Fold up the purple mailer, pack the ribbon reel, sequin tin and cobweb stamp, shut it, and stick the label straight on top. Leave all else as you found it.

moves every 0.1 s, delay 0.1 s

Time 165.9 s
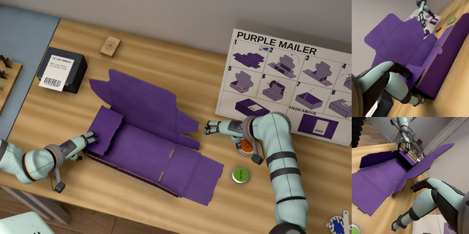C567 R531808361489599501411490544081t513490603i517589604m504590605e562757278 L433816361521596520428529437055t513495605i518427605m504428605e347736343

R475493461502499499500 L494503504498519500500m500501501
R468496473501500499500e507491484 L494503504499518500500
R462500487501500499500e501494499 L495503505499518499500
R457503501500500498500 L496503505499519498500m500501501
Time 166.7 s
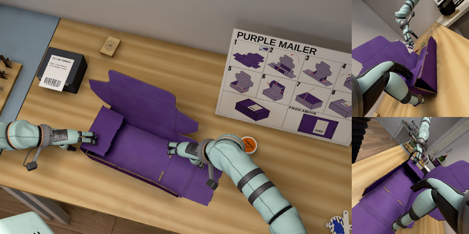C567 R499809352498600505410496544081t513490603i517589604m504590605e560756283 L430817364534594504407535486055t513495605i518427605m504427605e336748337

R459513513501500498500 L498504506500517494500m499500501
R467523511 L499504506499517494500
R476532510501500499500 L499504506499518495500
R482535508 L500503505500518495500m499503500
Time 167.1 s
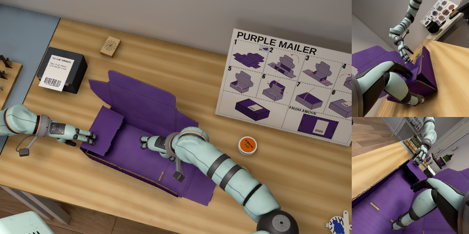C567 R484816357501600505410498544081t513490603i517589604m504590605e553760292 L429818366542590495410543507056t513495605i518427605m503425606e336757337

R486534506 L500502504500516495500
R493528503 L500501502500509498500m500504500
R499521500 L500501500501503500500
R501515498
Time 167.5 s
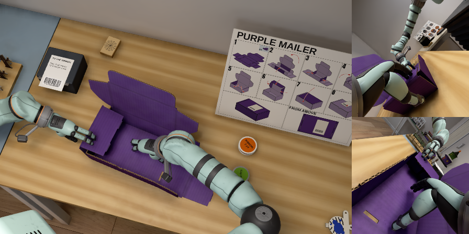C567 R478831360501600505410499544081t513490603i517589604m504590605e546770297 L429819368547587485417549526056t513495605i518426605m503426606e341762339

R500510498 Li500501500m501504500
R501508499
Rm500500501
hold
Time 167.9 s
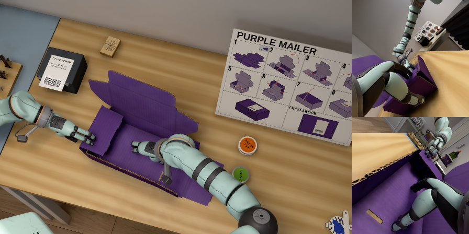C567 R477834360501600507410498544081t512489603i517589604m503589604e546772296 L429819368547587486417549527056t513495605i518427605m503426606e341762339

Lm501504499
Rm501501502
Rt501502501
hold
Lm501504500
